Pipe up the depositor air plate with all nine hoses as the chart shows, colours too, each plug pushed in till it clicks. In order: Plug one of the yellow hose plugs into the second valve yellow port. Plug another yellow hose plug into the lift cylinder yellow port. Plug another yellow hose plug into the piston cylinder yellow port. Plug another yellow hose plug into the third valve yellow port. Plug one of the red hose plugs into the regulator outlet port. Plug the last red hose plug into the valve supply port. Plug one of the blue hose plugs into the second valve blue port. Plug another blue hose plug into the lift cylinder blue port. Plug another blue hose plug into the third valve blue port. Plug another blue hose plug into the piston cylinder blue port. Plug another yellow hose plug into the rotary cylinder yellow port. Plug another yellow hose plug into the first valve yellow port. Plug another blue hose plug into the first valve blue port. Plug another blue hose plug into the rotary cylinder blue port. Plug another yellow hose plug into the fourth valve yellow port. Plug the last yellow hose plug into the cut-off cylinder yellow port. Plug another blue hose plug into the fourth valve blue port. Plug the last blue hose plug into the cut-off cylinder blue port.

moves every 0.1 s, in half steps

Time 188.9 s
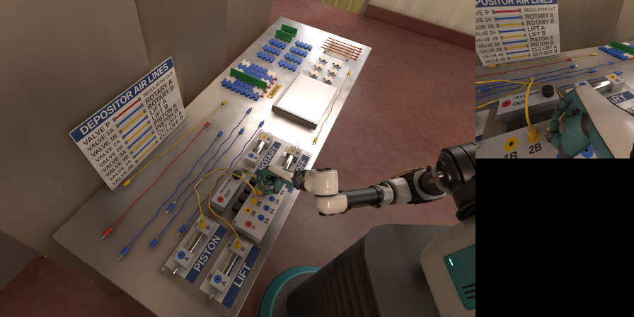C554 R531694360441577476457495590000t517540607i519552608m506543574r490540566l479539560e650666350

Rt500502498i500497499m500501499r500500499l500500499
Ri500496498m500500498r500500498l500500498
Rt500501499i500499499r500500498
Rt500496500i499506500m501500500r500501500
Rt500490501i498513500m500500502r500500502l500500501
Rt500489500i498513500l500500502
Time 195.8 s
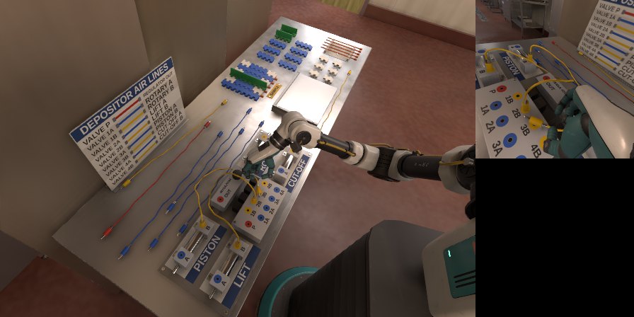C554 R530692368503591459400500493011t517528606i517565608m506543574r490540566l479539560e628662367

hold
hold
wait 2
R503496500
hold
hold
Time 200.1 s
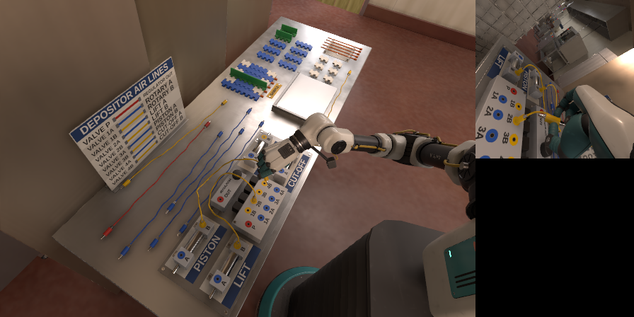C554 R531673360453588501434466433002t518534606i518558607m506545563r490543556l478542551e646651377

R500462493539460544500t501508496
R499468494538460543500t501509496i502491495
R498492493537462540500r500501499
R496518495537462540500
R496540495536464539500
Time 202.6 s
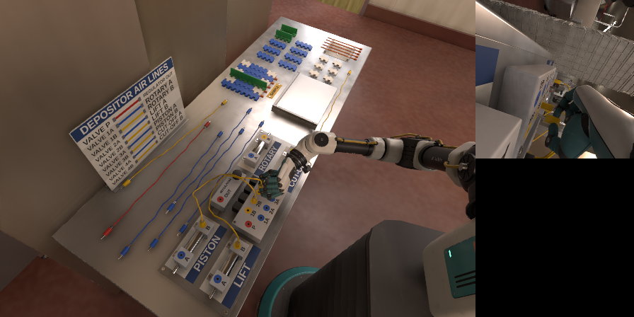C554 R529691359408539494504494400003t518534607i519558608m506545563r490543557l478542551e648654373

R500508497
R498504499
hold
hold
hold
hold
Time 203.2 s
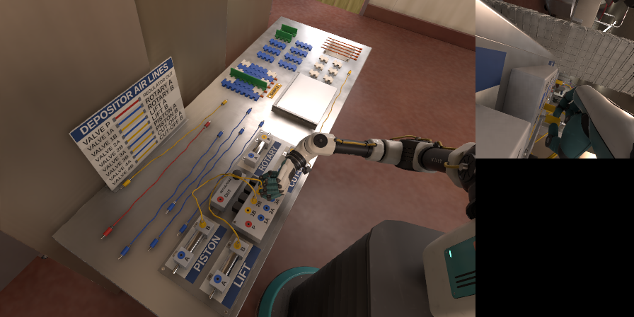C554 R529692359408539494504494400003t518534607i519558608m506545563r490543557l478542551e648655372

R498506499501500496500t502508496i501493497m500499501r500499500l500500501
R498512499t503512493i502489494
R500518503498500496500t503517490i503484490
R500520507494500498500t503518490i503482489m500500499r500500499l501500500
R496518505491500498500t503520488i503480487r500501499l501500499
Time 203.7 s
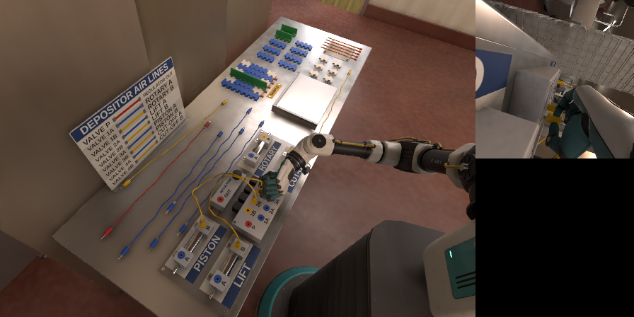C554 R529694359409541494504493400001t517535605i519558608m506544564r490542557l478542552e646656371

R494516501t505522486i505479485
R498516496t505523486i505478484
R504514495498500499500
R508514499
R509514504
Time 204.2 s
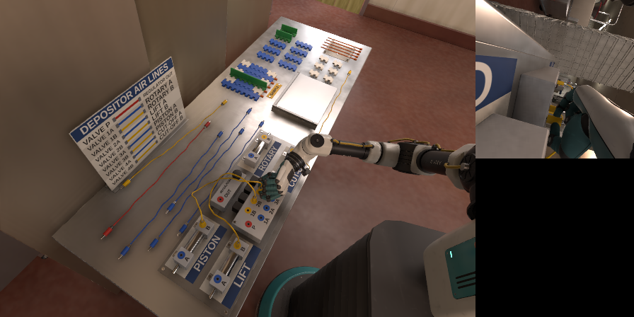C554 R530695359409541492504490401001t516535606i518557608m506545563r490543556l478542551e646657371

R505510506
R500510507
R498512503
R498516499
R500518500
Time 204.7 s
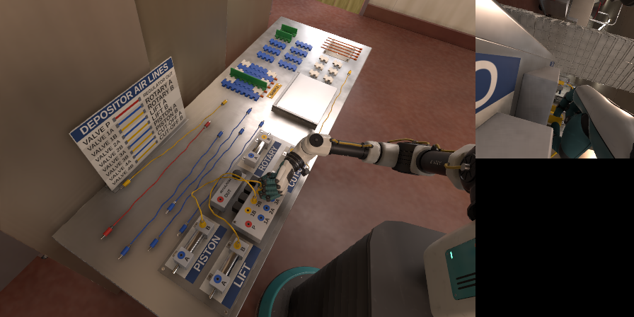C554 R529696359409541492504489401000t516536606i518558608m506545563r490543556l478542551e645657370

R503518500
R503510500507500498500
R500502497510500497500
R500500497508500499500
hold
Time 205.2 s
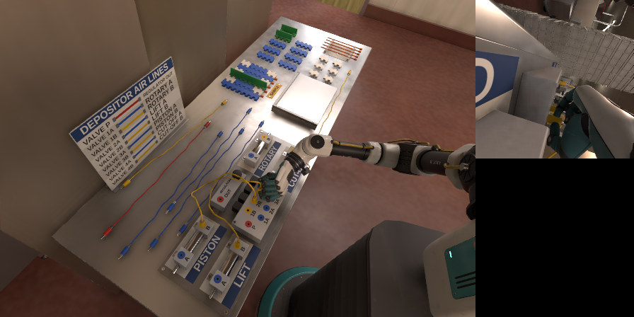C554 R529696359409542494504493400000t516536606i518558608m506545563r490543556l478542551e646657370

Rt504522485
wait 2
R501498498
R501494498
hold
R501494498
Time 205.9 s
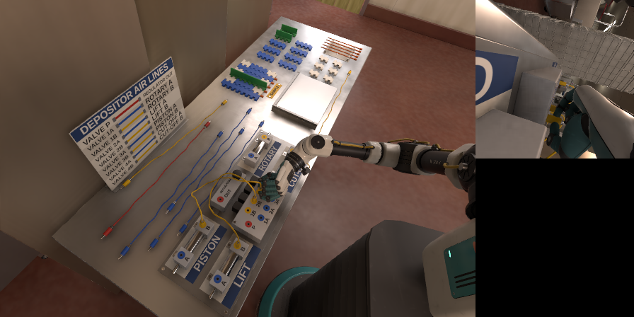C554 R529695359409542494504494400000t516536606i518558608m506545563r490543556l478542551e646657370

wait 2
R501498498t502512493i503487493
R501500498t499500500i500499500
R501500498501500498500t500498500i500502500
Rt500496500i500504499
Rt501493501i500507499m500499503r500499502l500499501
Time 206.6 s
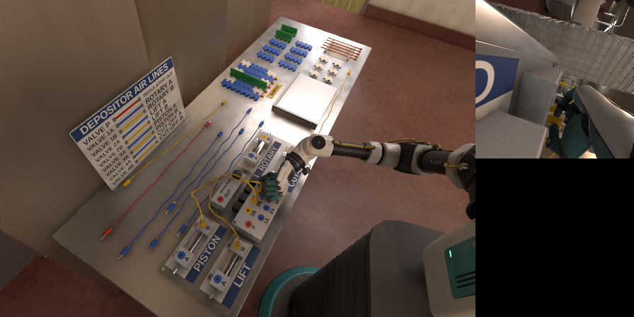C554 R530696359410542494504494400006t516532606i518561608m506544563r490543556l478542551e647657370

R501496498i499507499m500500506r500500504l501497503
R516486499t501497500i499504500m500499507r500499504l500498505
R532468501t501500499m500500506l500499503
R528432499500500497500i500499500m500500505r500497504l500500502
R511400498501502496500r500498504l501500502
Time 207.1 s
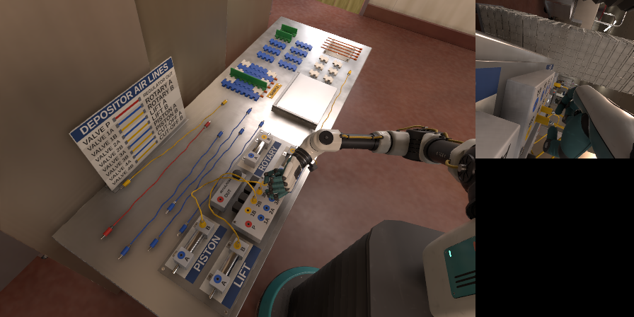C554 R534688360410543494503494400012t517528606i517566607m506544573r490540562l478539556e651649377

R484382501502508487500i500499500r500499505
R465384506504512478500m500500501r500500502l500500502
R450386513506518472500r500500502l500500502
R444392518507524470500
R441396525508530469500l500500501
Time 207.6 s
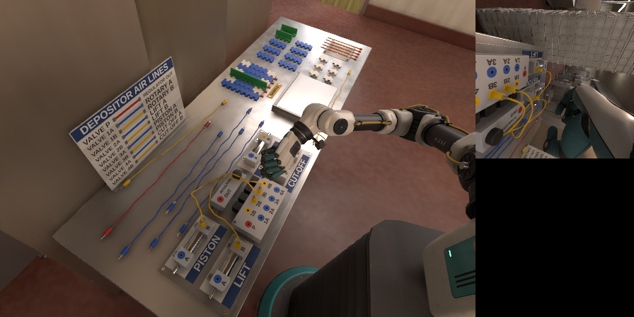C554 R526662364420560508490499401012t517528606i517566608m506543574r490540566l479539559e646637387

R438396533509540472500
R435394543510548473500
R443398559508558479500
R457408578506564485500
R494442598505568494500
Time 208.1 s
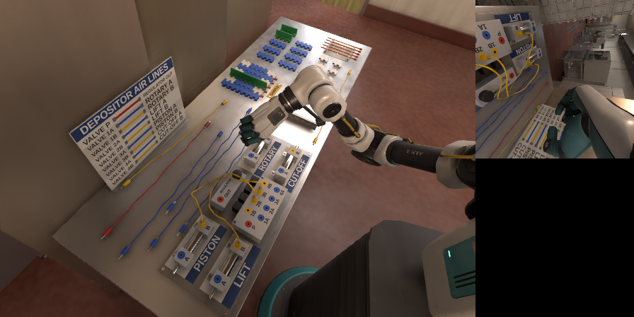C554 R514640379442571541451510413012t517528606i517566608m506544574r490540566l478539559e614652376

R530484603504568505500
R561532579503564512500
R572560537501554518500
R573580500500544523500
R570588477500538527500
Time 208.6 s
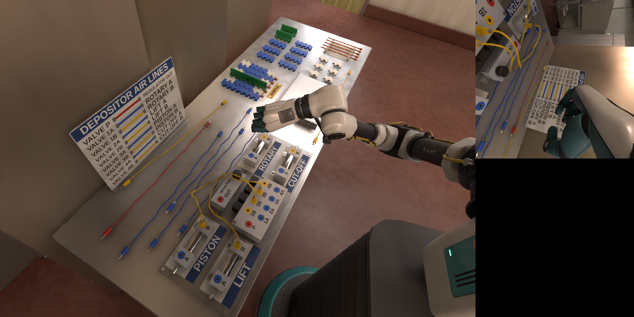C554 R529650393458565563417501444012t517528606i517566608m506544574r490540566l478539559e635650380

R568594466498536529500
R565592464497530528500
R557578468499522522500
R536548479500512513500
hold
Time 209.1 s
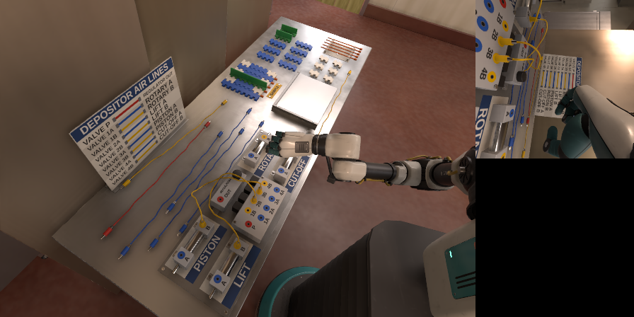C554 R542667386460559570409484461012t517528606i517566608m506544574r490540566l478539559e658662359

hold
hold
R496500499
hold
B501500501
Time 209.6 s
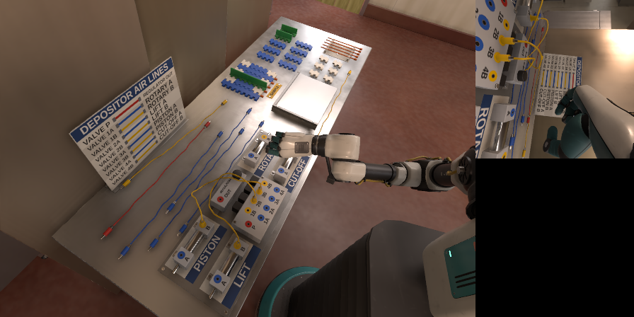C554 R542667387460559570409485461012t517528606i517566608m506544574r490540566l478539559e658662358

B507502507
B517506518
B528510530
B538514540
B544516547
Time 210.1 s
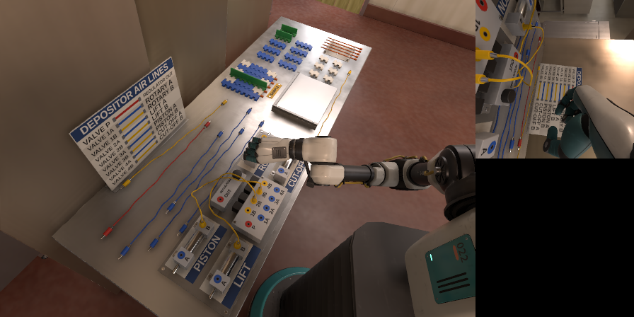C554 R519667378453559566413484453012t517528606i517566608m506544574r490540566l478539559e640663359

R494498495 B548517551
B546517550
B541516545
B534513538
B525508527
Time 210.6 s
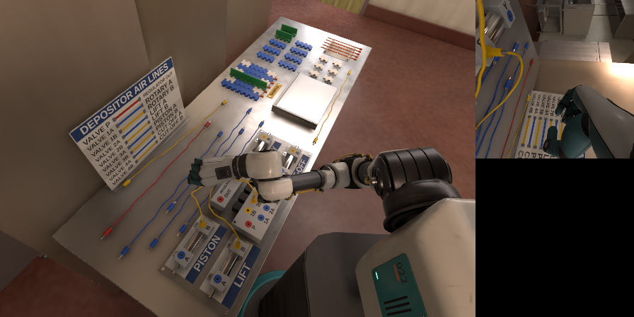C554 R480667357444559558422485440012t517528606i517566608m506544574r490540566l478539559e603662359

B514504515
hold
hold
hold
hold
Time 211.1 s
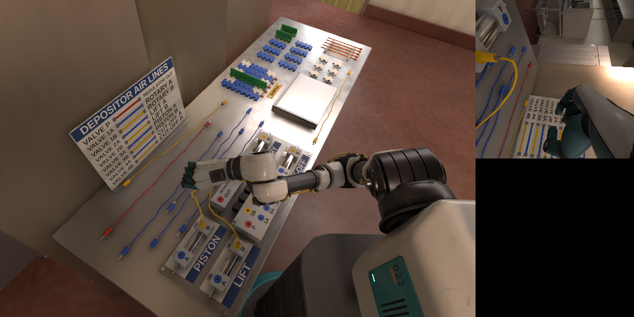C554 R478667355443559557423485438012t517528606i517566608m506544574r490540566l478539559e597661359

hold
hold
hold
hold
hold
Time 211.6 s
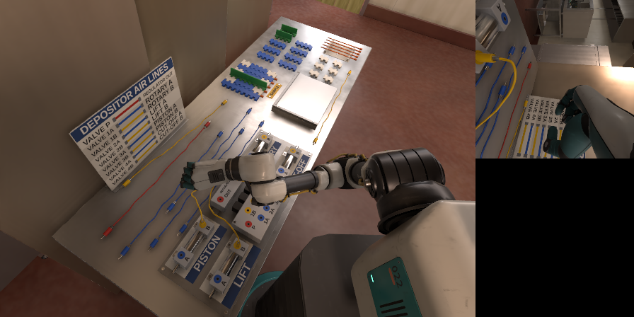C554 R477667355443559557423485438012t517528606i517566608m506544574r490540566l478539559e597662358

R501506537499510498500
R501516580498522497500
R501528616496534495500
R501532628495544494500
R500534631492552493500
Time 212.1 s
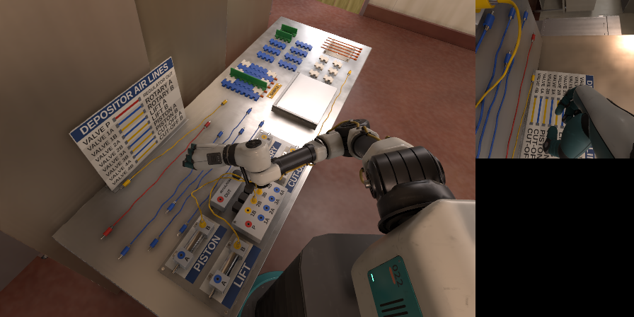C554 R478672374456562565412486454012t517528606i517566608m506544574r490540566l478539559e596644377

R500534631491558492500
R501534633493564491500
R501534636493566491500
R502534637493566491500
R501534638493564491500
